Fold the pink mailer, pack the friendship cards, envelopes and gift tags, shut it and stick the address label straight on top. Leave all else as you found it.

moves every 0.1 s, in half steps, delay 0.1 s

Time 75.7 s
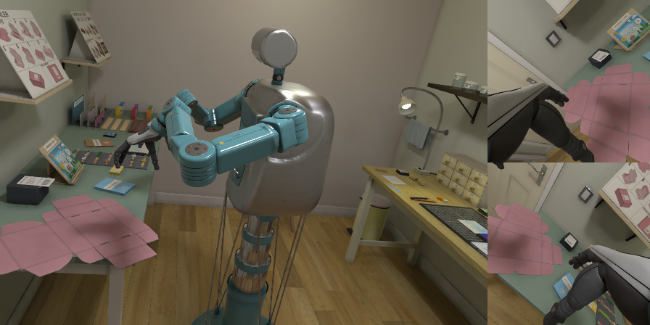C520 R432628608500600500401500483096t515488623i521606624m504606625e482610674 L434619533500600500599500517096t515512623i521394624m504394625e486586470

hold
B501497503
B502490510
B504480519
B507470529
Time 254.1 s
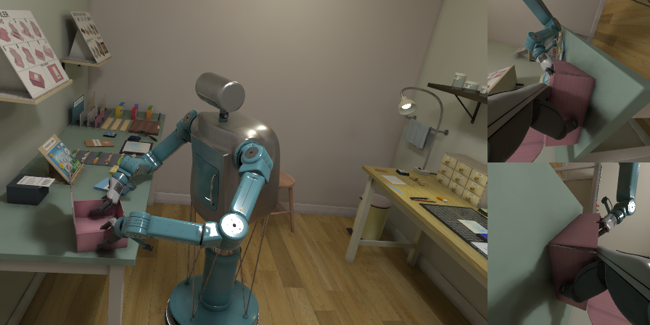C520 R388687569431566470540499408006t513536624i521556624m504557625e414673673 L411687517436577491531515406003t516460622i523442624m505442626e517653506

Rt503507498 L498514507483496524500e529514505
Rt503508498 L495524507480490513500t501471484m500513492
L493530508475482504500t502470484i497519492m500512494
R496524501 L492528509477482503500
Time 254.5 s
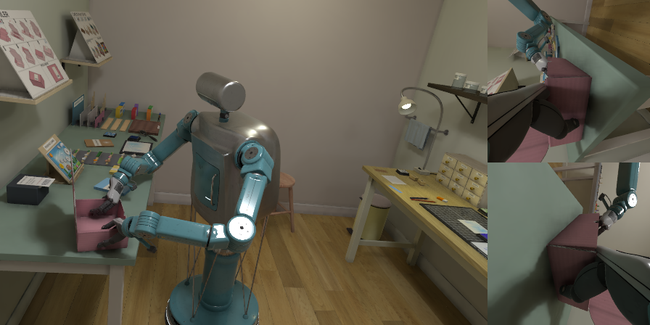C520 R388687569430565470540499408006t512535624i521556624m504557625e415673673 L411686517430568480535509407003t518460622i524442624m505441626e522653506

L493524508
L497522505491496507500i492516492
Rt503507498
hold
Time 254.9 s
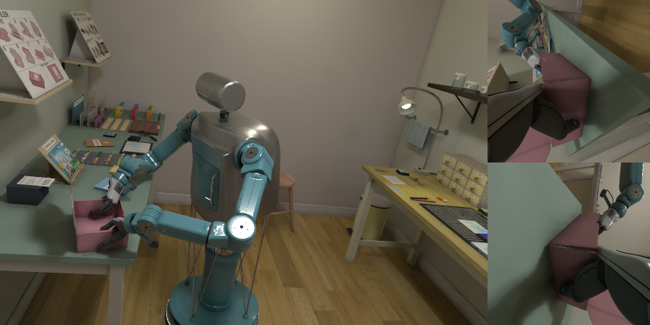C520 R388687569431566470539500408006t513536624i521556624m504557625e414673673 L411687518432567470542501409003t518462623i527444624m505443625e522653505

Rm500499499 Lt502470485i497517492m500510494
R497522500t501503499i500499500 L494522502495502509500t501485494i499508497m500505497
R497526500498496507500t500499500i500501500m500500501 L496524501497504510500t501500500i501500500m501500500
R496528498498494507500m500501500 L496530501497504510500t500501500i499499500m500499500
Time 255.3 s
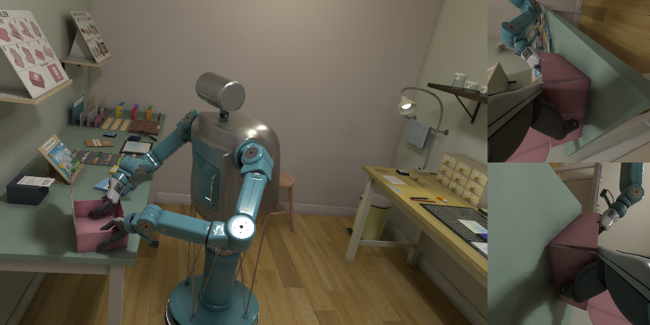C520 R388687569431566470539500408007t513535624i521556624m504557625e414673673 L411687518432567470542501409003t517462623i525444624m505443625e522653505

R495532497t500499500i500502500m500502500 L497532500497506510500t500501500i500498500m500498500
R495532497498496507500t501499500i500503500m500503500 L499534498t500500499i500497500m500497500
R494532499t501498499i500504500m500504500 L499536498494500505500t500501499i500496500m500496500
Ri500502500m500504500 L499534498491498505500i500498500m500496500
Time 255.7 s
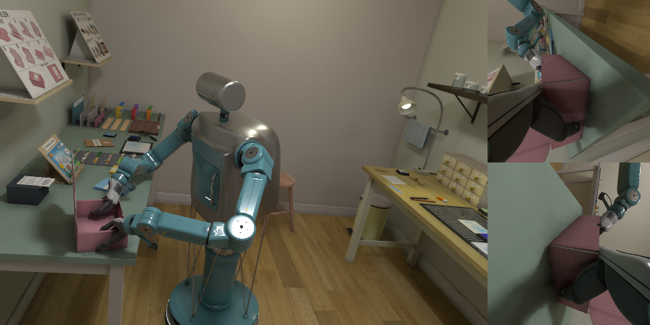C520 R388688568432566468542499409013t512531624i521558624m504559625e414672673 L411687518431567473540504408010t517467624i524442624m505441625e522653505

R493532501 L497534500491498505500i500501500
Rm500501500 L497534500491498505500i500501500m500499500
Rt502501500 Li500501500
Lt500501500
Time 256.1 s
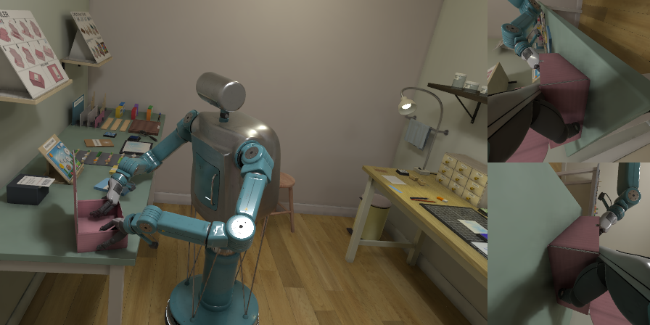C520 R388688568433567467542498409017t512529624i521560624m504563625e414672673 L411688518432567470542501409013t517467623i524441624m505437625e522653505

L499532498i500499500m500499500
hold
L499534498t499502501i499498501
R493532501t501502500 Li498497501m499499500
R493534501 L499536498t499502501i498497501
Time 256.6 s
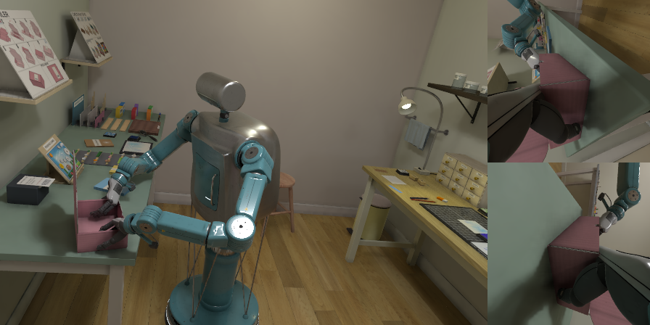C520 R388688568433567467543498410017t513529624i521560624m504562625e413672673 L411688518432567470542501409016t516469623i523439624m505436625e522653505

R493536501 L499538498
Li499498501
R491536502t501503500
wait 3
R493530501t501503500 L499532498
R493524501 L499526498
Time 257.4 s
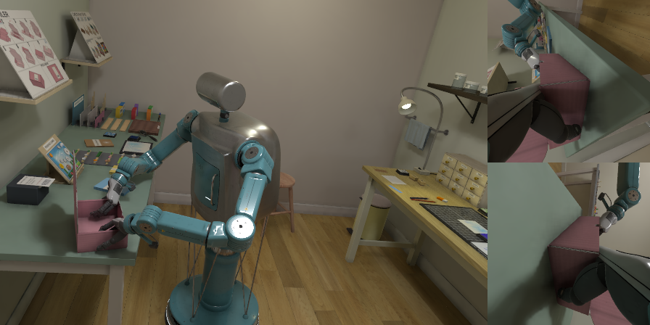C520 R388688568433567468542498409017t513530624i521560624m504562625e413672673 L411688518433568470542502409019t516470624i521436626m504436625e521653505

R493516501 L498520497
R493510501497500510500t501503499 L499514498
R493506501 L499508498
R494500499t500502499 L499502498
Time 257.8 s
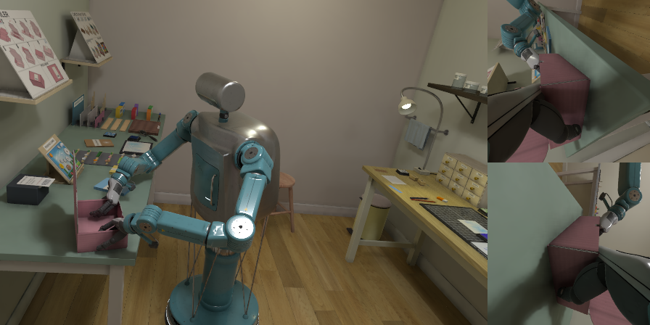C520 R388688568433567468542499409016t514531625i521560624m504562625e413672673 L411688518432567470542501409019t516470624i521436626m504436625e522653505

R496494501 L499496498
R497492500t499501499 L499494498
R498494501 L500496500
R500498500t499500500 L500498500
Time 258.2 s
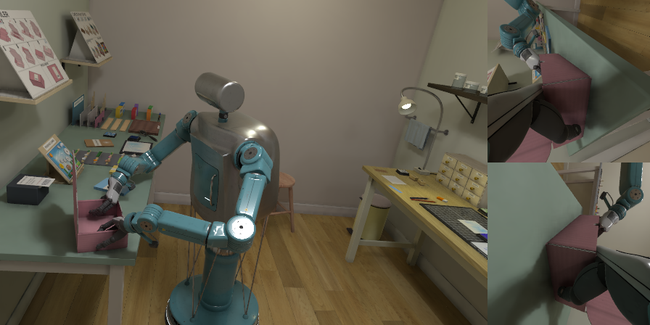C520 R387687568431565468542500409015t514532624i521560624m504562625e413672673 L410686518431565468542500409019t516470624i521436626m504436625e523653505

Rt499499500
Rt500498501i500501501m500501501
Rt501498501i500503501
Rt502498501m500501500
hold
R501502502i500501500m500501500
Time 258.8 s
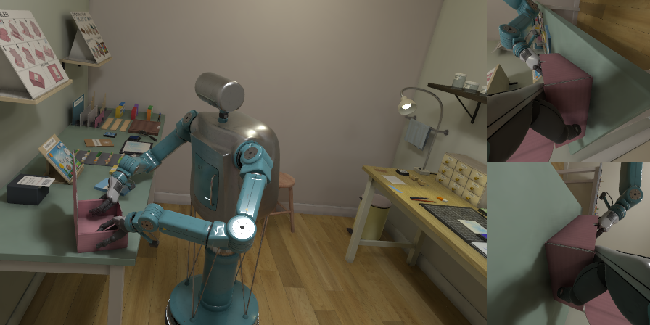C520 R387686568430564467542500409019t514529625i521563625m504563625e413672674 L410686518430564468542500409019t516470624i521436626m504436625e523653505

hold
hold
hold
R498480501498494494500t500499500i500502501m500502500 L500482497506506498500t499502500i500499500m500498500
R497460502496490488500 L500460497512510496500
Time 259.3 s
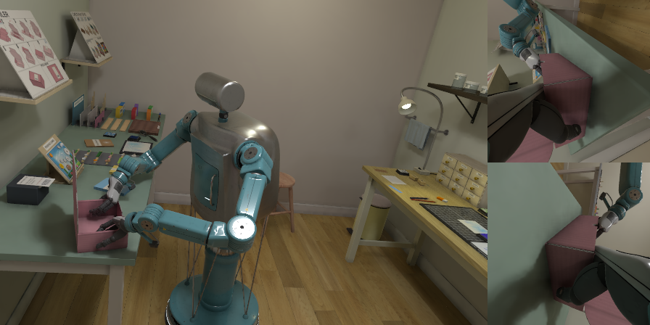C520 R387686568430564467542500409020t515529625i521564625m504564625e413672674 L410686518430564468542500409019t516470624i521436626m504436625e523653505

R497452502501492479500i500502500m500501500 L500450497516508485500m500499500
R498456501510496471500 L500456500517504473500e468462485
R498456501517500466500 L500456500518500468500
R500458500517500466500 L500456500517500466500
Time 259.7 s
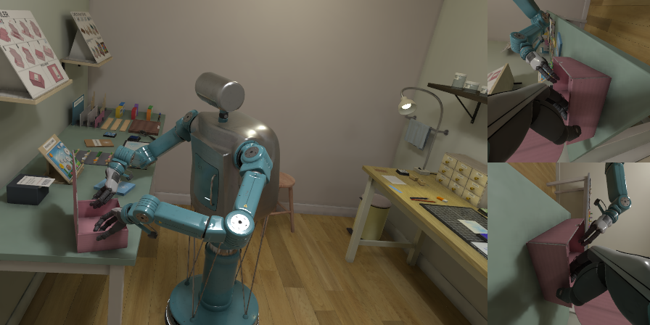C520 R387677568442573465547494412023t515528625i521566625m504566625e407665673 L411677518436574478538505407022t515472624i521435626m504434625e519647502

R500456500517500466500 L500456500517500466500
R500460500516500469500 L500460500515500470500
R500474500509500480500 L500476500509500480500
R500490500
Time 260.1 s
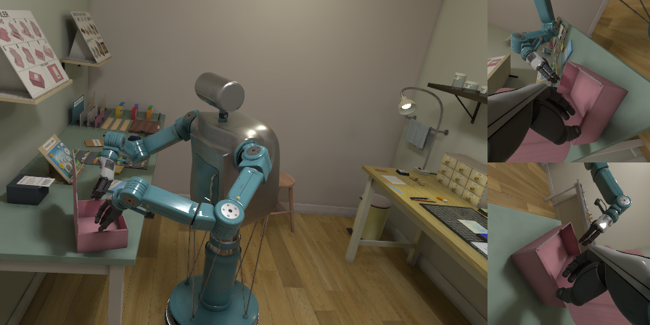C520 R388669569462589474545494411023t515528625i521566625m504566625e400658665 L412669518456589487539506408022t515472624i521435626m504434625e509639502

hold
hold
L528482488
L557464475
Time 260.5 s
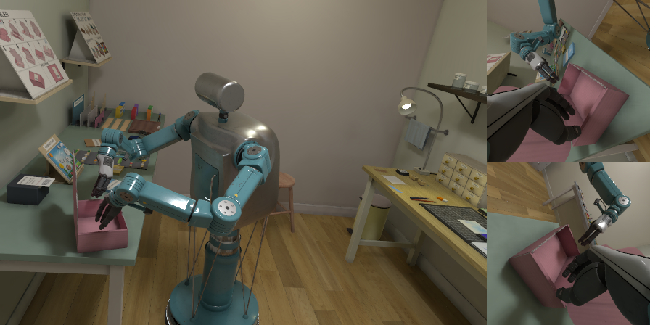C520 R388668569465590475545493411023t515528625i521566625m504566625e400657664 L412668519459591489539506408022t515472624i521435626m504434625e507638502

L572454471
L570458472
L563462476
L554468478
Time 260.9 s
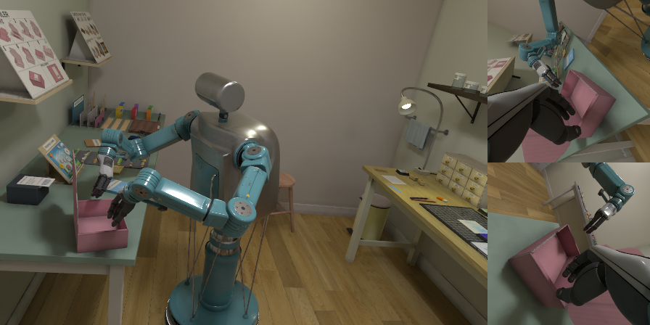C520 R388668569465590475545493411023t515528625i521566625m504566625e400657664 L425659513459590488539506408022t515472624i521435626m504434625e519634498

L539476484
L524486491
L509494495
hold
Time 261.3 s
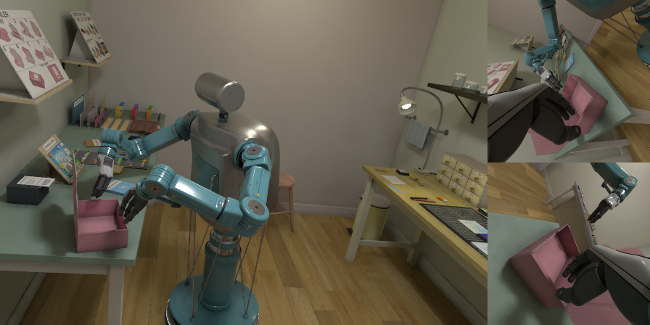C520 R388668569465590475545493411023t515528625i521566625m504566625e400657664 L434654509459590489539506408022t515472624i521435626m504434625e527632496

L500500500
L500500500
B500501499
B503509493
B508523483
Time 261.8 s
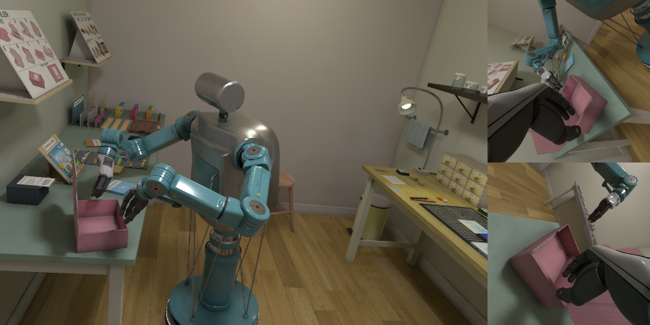C520 R388668569465590475545493411023t515528625i521566625m504566625e400657664 L434653509459591489539506408022t515472624i521435626m504434625e527632496

B514537472
B518546465
B519548464
B517543467
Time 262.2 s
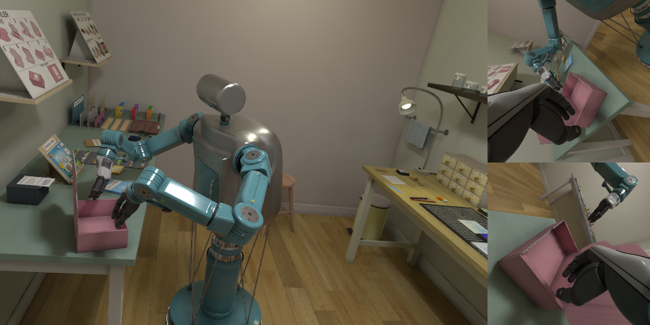C520 R387668564463590478538493408023t515528625i521566625m504566625e406657658 L428653501458591492532506406022t515472624i521435626m504434625e520632481

B512532475
B506517487
hold
hold
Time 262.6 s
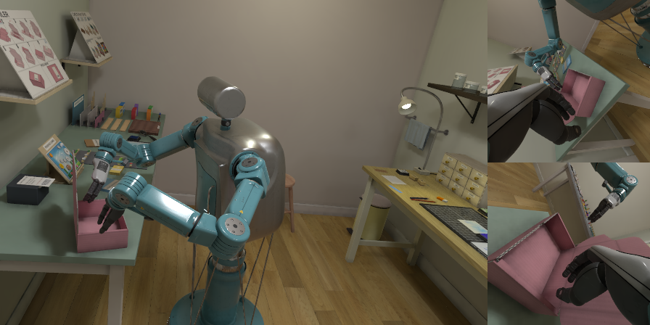C520 R386668558461590481531493405023t515528625i521566625m504566625e412657651 L422654492458591495525507403022t515472624i521435626m504434625e512632466

hold
hold
hold
hold
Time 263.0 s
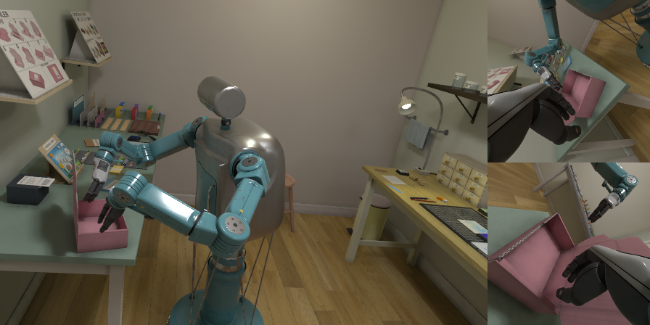C520 R386668559461590481531493405023t515528625i521566625m504566625e412657652 L422654493458591495525506403022t515472624i521435626m504434625e512632466

R497492510502490499500t500497500i500502500m500503500 L496500508499506498500t500504500i500496500m500496500
R494484518502478499500t500491500i500508500m500508500 L491498515499512498500t500509500i500490500m500491500
R490480523503474500500t500486500i500513500m500513500 L488498517499514498500t500514500i500486500m500486500
R489480524503474500500t500484500i500516500m500516500 L488498517499516498500t500515500i500485500m500485500
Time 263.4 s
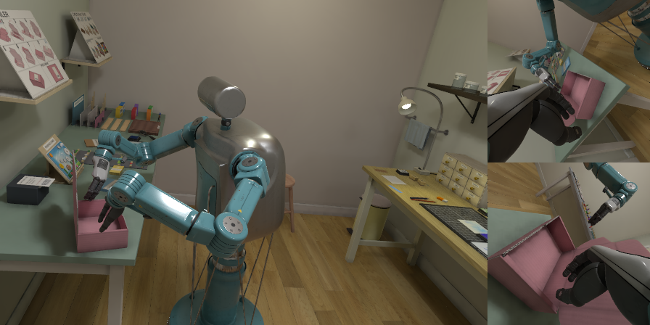C520 R386666561463590479538494408029t515525625i521569625m504569625e411655653 L421653495458591496521506402030t515476624i521431626m504430625e510632467

R492480522504474499500 L488498517498516497500
R492482522503474498500 L489498519499514496500
R490482523503474498500 L491500517499514496500
R490482523504474499500 L488500517499514498500
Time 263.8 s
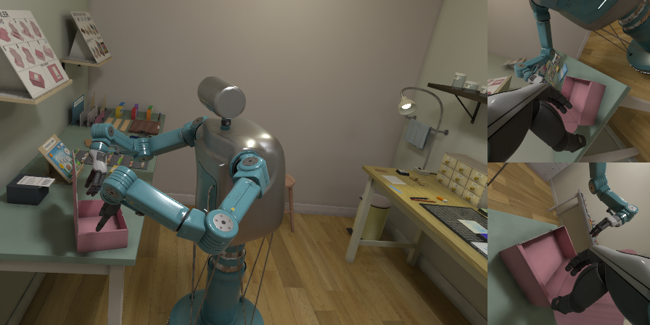C520 R384662566468591474555495417059t515510625i521584625m504584625e408651654 L419653498460592500510504401059t515490624i521416626m504416625e504632469

R493482523504474499500 L488498517499514498500
R492482522504474499500 L490498516499514498500
R492482522503474498500 L489498519499516498500
R489480522502472499500 L488498517498516497500
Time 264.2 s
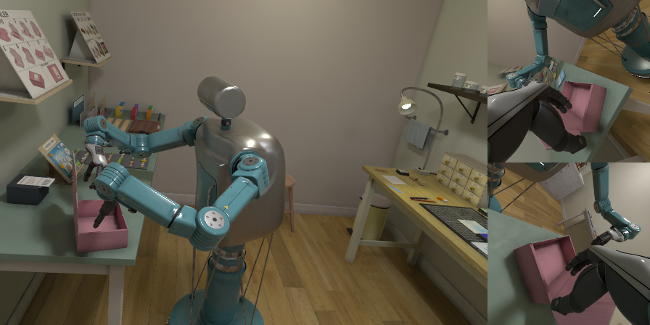C520 R383658570474592471570497429060t515509625i521584625m504585625e406646653 L417653502461592503500503400060t515491624i521416626m504416625e498631471

R483476524504468499500 L481498518498518497500
R473472521506468501500 L472494512498518497500
R454468503504476499500 L454486493499512498500
R439470485502488499500 L440478479499506498500
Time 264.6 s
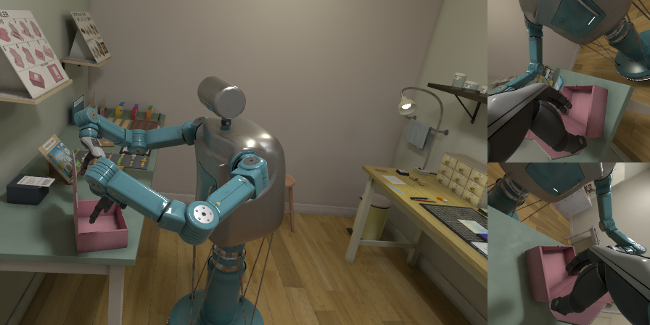C520 R379653575482593468584498446060t515509625i521584625m504585625e403640650 L413652506464593507487502401060t515491624i521416626m504416625e489630475

R451478467500498500500 L440480486500500500500
R474486457500504500500 L451486506501496502500
R500492452497508500500 L463492527501494502500
R514496453497508500500 L472496538501492502500
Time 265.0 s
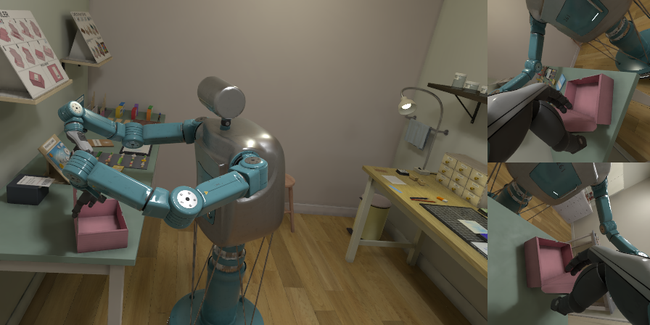C520 R370648570485593468587497450060t515509625i521584625m504585625e401630638 L401648504464593508485503401060t515491624i521416626m504416625e478624482

R513500472 L484498528501494502500
L496500511
R502500499
hold
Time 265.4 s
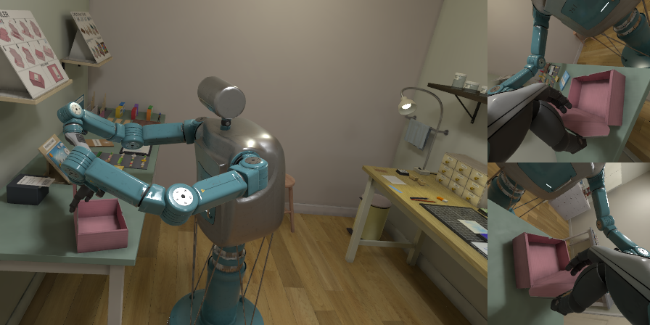C520 R372648563484593467585496447060t515509625i521584625m504585625e401631635 L398648510464593507489503401060t515491624i521416626m504416625e475624484

hold
hold
hold
R500498500
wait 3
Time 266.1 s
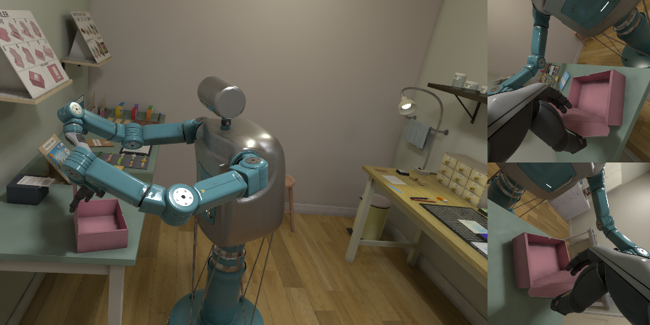C520 R372648563483593467585496447060t515509625i521584625m504585625e401631635 L398648510463593507489503401060t515491624i521416626m504416625e475624484

R500500500493514498500 L498498501507486502500e517504486
R502498499488528494500 L498496504512474506500
R504496499487532493500 L504496505513468507500
R507494499487532493500 L507496505513466507500
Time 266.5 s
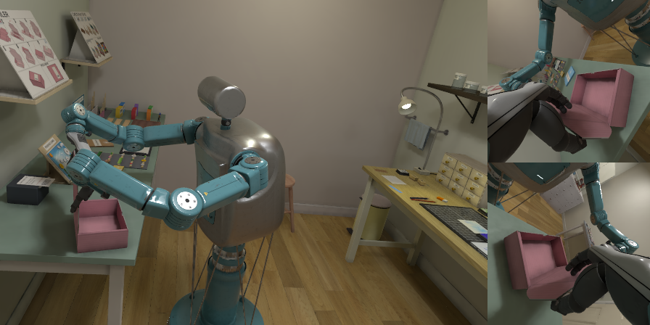C520 R372647563481591464577491437060t515509625i521584625m504585625e402634639 L397647510460592508501509400060t515491624i521416626m504416625e479626482

R510496503487534493500 L507496505513466507500
R511496504485534494500t501500500 L508494507513468507500
R511496504485532494500 L509496508515468509500t502500501
R512496503487532493500t503500500 L509496508516466508500
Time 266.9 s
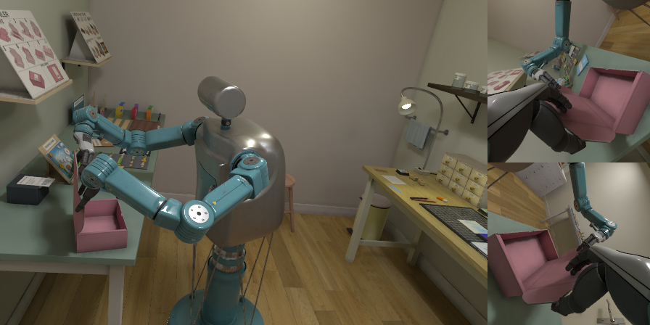C520 R374646563476589460560481422061t513509625i521584625m505585626e404642647 L399646511455589506524518405060t513491624i521416626m505415625e488631476

R513494500485534491500 L509494508516466508500t503501501
R513496500484534492500t504500500m498499500 L507494509513466507500t504501500
R513496497485534494500e515524534 L507496512513466507500m498500500
R515496496487534493500t504499499 L504496515513466507500
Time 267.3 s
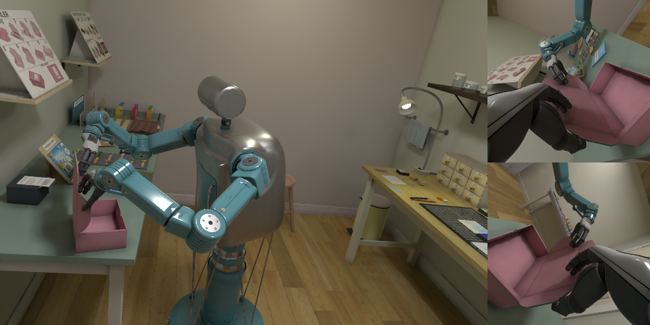C520 R376645563471586458539470413060t513510624i521584625m505584625e407648654 L400645513449586503545529415060t513491625i521416626m505415625e496635473

R515496493487534493500t504499499m498500499 L502496516516466508500t502495500i500504500m499502500e528504490
R517496492485534491500t504499500 L502496519516466508500t502491500i500506500m500503500
R517496486484534492500t505500501m499502500 L500496523513466507500t502494500i500504500m500501500
R519496479485532494500 L495496529513468507500i500502500m500502500
